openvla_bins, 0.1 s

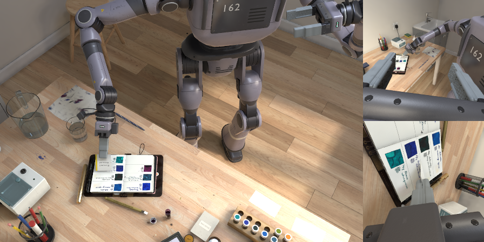R -276 118 1257, -8 99 14, 3 15 -99, 0. L 332 -288 1049, -98 14 15, 1 -69 72, 94. Camera 1137, 1 -61 -79

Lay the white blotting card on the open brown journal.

128 128 128 128 128 128 38 128 128 128 128 128 128 255
